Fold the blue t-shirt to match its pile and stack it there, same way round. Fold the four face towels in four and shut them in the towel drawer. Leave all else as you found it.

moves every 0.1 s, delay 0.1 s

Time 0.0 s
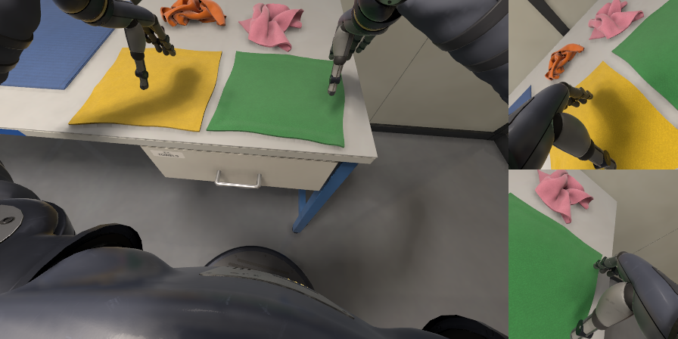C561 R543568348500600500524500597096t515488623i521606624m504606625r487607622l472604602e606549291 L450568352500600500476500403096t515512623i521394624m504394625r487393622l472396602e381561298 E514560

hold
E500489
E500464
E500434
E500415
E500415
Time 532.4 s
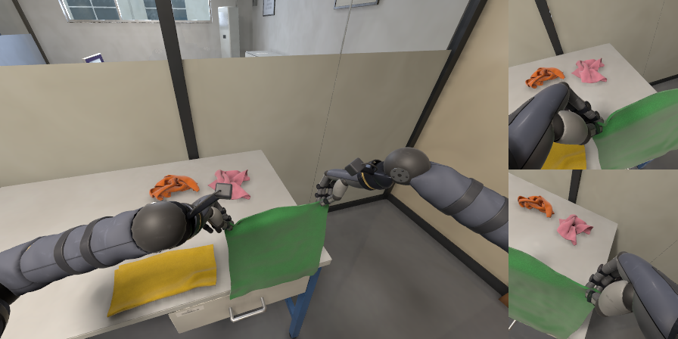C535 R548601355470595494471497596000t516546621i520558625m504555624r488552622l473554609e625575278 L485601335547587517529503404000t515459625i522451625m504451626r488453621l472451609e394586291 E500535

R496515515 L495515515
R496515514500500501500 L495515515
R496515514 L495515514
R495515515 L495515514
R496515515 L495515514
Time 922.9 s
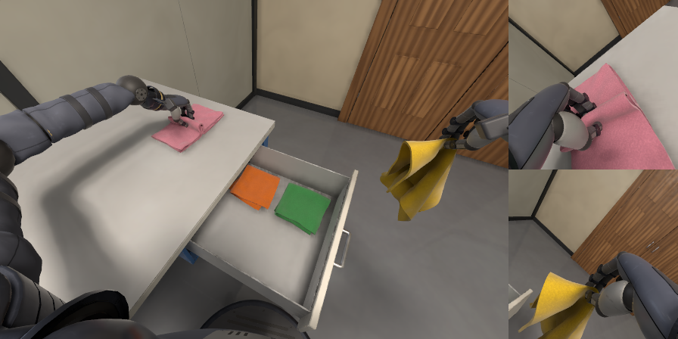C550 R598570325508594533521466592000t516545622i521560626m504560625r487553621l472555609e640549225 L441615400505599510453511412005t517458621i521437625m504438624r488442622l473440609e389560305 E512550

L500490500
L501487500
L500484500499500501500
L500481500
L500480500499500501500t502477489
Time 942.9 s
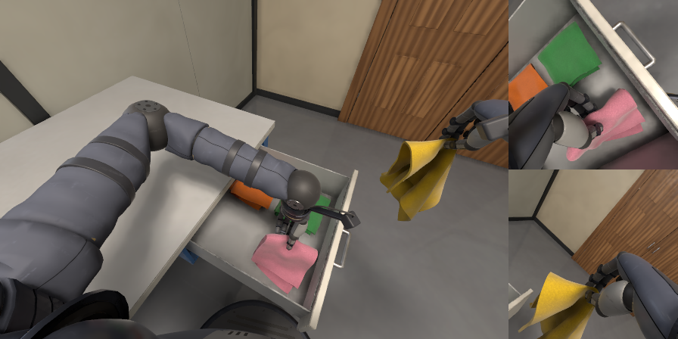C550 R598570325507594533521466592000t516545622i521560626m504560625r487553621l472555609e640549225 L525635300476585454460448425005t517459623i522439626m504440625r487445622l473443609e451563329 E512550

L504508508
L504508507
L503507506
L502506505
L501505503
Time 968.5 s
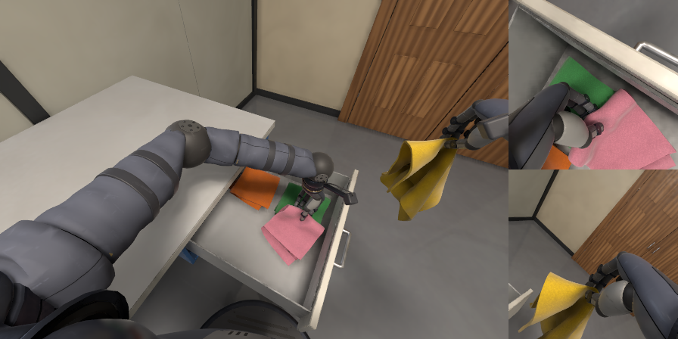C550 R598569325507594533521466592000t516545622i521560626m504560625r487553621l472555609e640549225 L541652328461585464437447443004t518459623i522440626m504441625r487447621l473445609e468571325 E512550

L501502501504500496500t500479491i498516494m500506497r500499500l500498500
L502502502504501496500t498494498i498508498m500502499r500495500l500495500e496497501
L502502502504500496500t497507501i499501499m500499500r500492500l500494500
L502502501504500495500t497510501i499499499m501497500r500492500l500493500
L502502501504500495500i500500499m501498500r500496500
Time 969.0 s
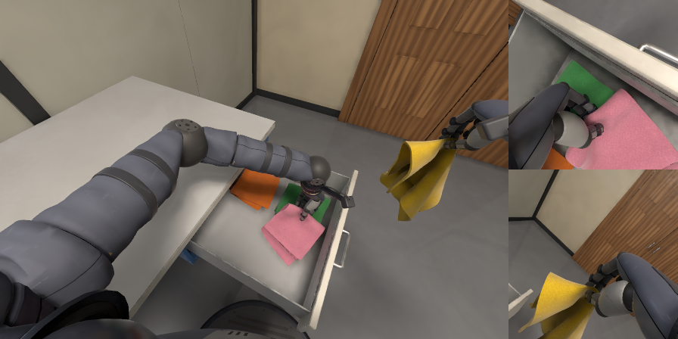C550 R598570325507594533521466592000t516545622i521560626m504560625r487553621l472555609e640549225 L542653329466589470434454440008t517462624i521439626m503440626r487442621l473441609e466571326 E512550

L502501502504500496500t498509499i500496499m500495499r500495500l500494500
L502500502504500496500i500497500m500497500
L502499502503500496500t500504500i500495500m500496500r500495500l500495500
L502499502503500496500t501503500i500495500m500496500r500495500l500495500
L502500502504500496500i500496500m500496500
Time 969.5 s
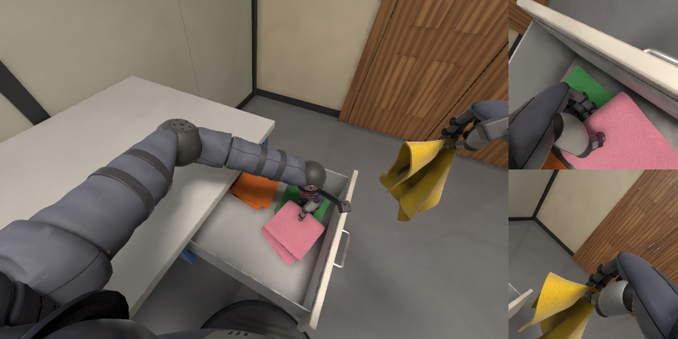C550 R598570325507594533521466592000t516545622i521560626m504560625r487553621l472555609e640549225 L544654330474593476430464438025t514474624i521435625m504435625r487434621l473432609e464571326 E512550

L502500502504500496500t501502500i500497500m500496500r500497500l500496500
L502498502504500495500m500498500l500498500
L501496501505500494500t500502500i500498500m500498500r500498500l500498500
L500495500505500494500e492497502
L500494500505500494500t500503500i500497500m500497500r500497500l500497500e492496502
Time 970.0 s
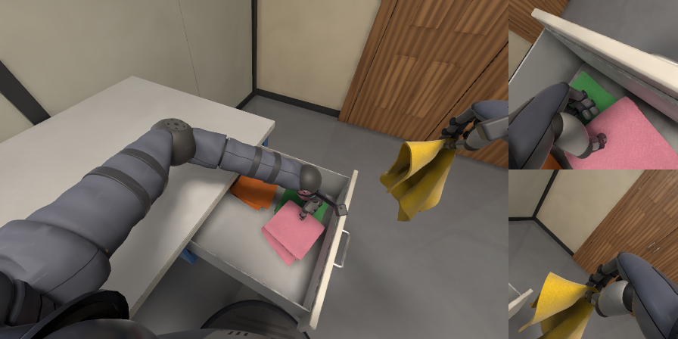C550 R598570325507594533521466592000t516545622i521560626m504560625r487553621l472555609e640549225 L545653331482597484428476435032t515477624i521430625m504429625r487429621l473427609e460571327 E512550

L499488500505500495500e491493503
L498483499504500495500t500504500i500496500m500496500r500496500l500496500
L498480498504500495500
L497480497504500496500t500504500i500496500m500497500r500496500l500496500
L497480497504500496500m500498500
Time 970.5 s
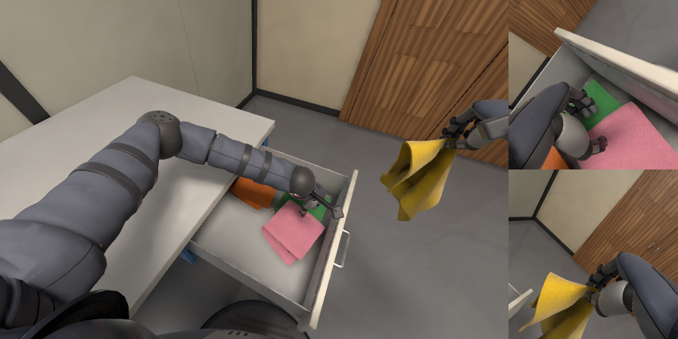C550 R598570325507594533521466592000t516545622i521560626m504560625r487553621l472555609e640549225 L545646331492599493426489434041t515481624i521425625m504425625r487425621l473423609e455567328 E512550

L498482498504500496500
L499489499
L500496500500500499500
hold
hold
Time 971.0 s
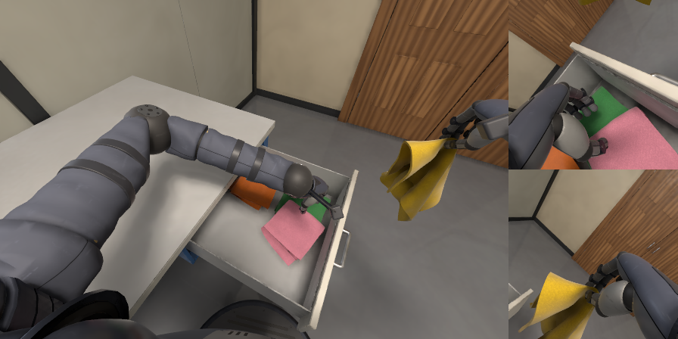C550 R598570325507594533521466592000t516545622i521560626m504560625r487553621l472555609e640549225 L545638331498600498426497433046t515483624i521423625m504423625r487422621l473420609e451565329 E512550

L494506488501499499500t500497500i500503500m500503500r500503500l500503500
L489512478502497498500t500494500m500502500r500506500l500506500e494512498
L487514474502497498500t500497500m500503500r500503500l500503500e494515497
L487513474502497498500t500496500i500505500m500505500r500505500l500505500e494515497
L488513474502497498500t500497500m500505500r500505500l500505500
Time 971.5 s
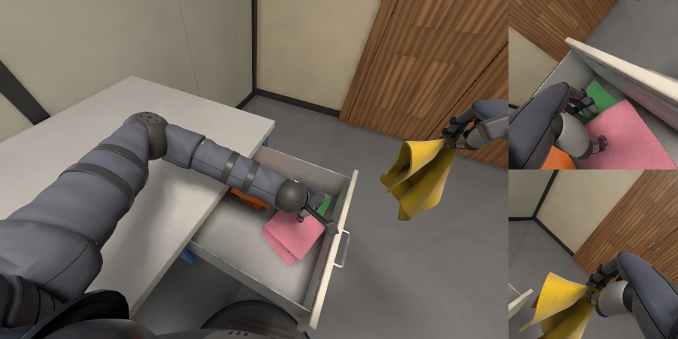C550 R598570325507594533521466592000t516545622i521560626m504560625r487553621l472555609e640549225 L541642323500600500428500431039t515479624i521425625m504425625r487427621l473425609e448569328 E512550

L489514476502497498500i500504500m500505500
L492517483t500497500i500504500m500504500r500503500l500503500
L495520490t500499500i500501500m500501500
L497520494t500493499i500504499m500502499
L498519494t500498500i500501500m500501500e502511496
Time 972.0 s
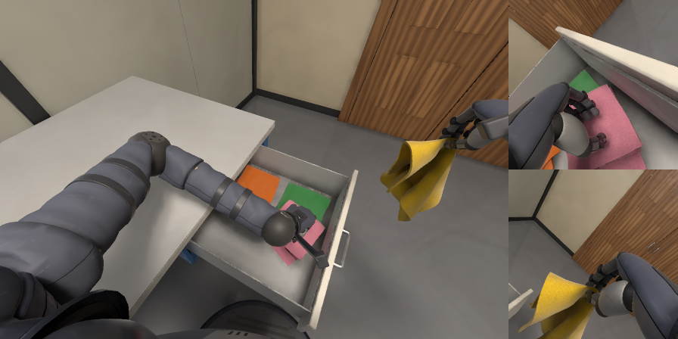C550 R598570325507594533521466592000t516545622i521560626m504560625r487553621l472555609e640549225 L536651313503600503431504428029t515476624i521432625m504432625r487432621l472430609e446579325 E512550

L498514496t500496500i500502500m500502500
L499509499t501490498i500505499m500503499
L500507500t500501500i500500501m500499500
L500507500t499504501i500498501
Lt499508502
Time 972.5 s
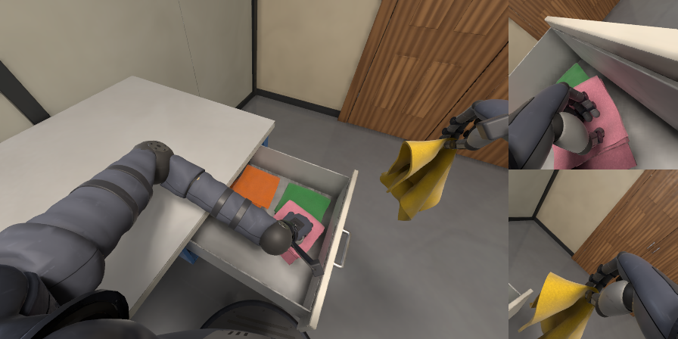C550 R598570325507594533521466592000t516545622i521560626m504560625r487553621l472555609e640549225 L535658311503600502430504428018t516468623i521435625m504435624r487432621l472430609e447583324 E512550

L499503499i500498500
L495502495500498500500t500506501i500497500
L490503491500496500500t500506501m500498501
L488503489500496501500t500507501
L488502488500496501500e497505498
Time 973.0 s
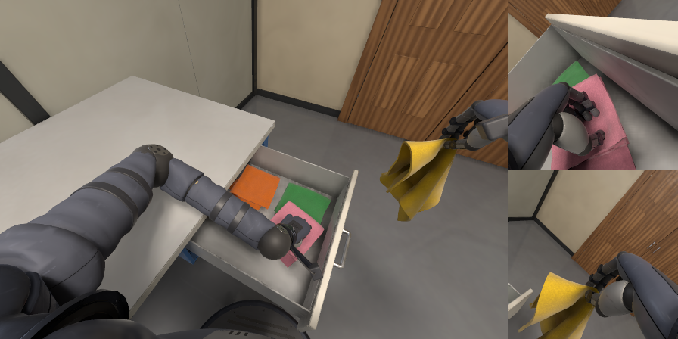C550 R598570325507594533521466592000t516545622i521560626m504560625r487553621l472555609e640549225 L534659309503600503432504426023t515471624i521433625m504433625r487432621l472430609e446585323 E512550

L488503488500496500500t500508502i500497501e497504498
L489503488499496500500e496506497
L488502488499496501500t500508501
L488502489500496501500
L486503492500495500500t499509501
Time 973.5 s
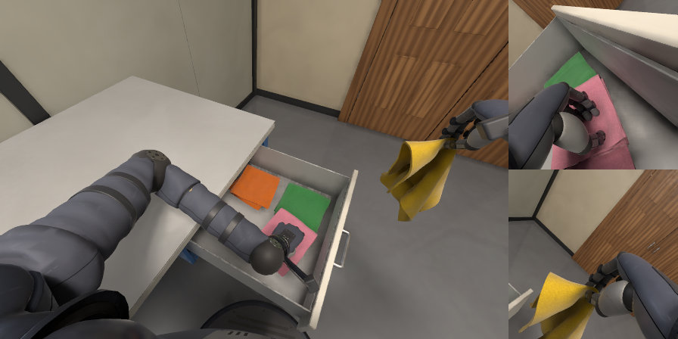C550 R598570325507594533521466592000t516545622i521560626m504560625r487553621l472555609e640549225 L528659303503600503438504422024t515472625i521433625m504433625r487432621l472430609e444588322 E512550

L483503496500495500500
L481503498500495501500
L482503499499494501500
L482503499499494501500e489501498
L483503499500495500500e490500498
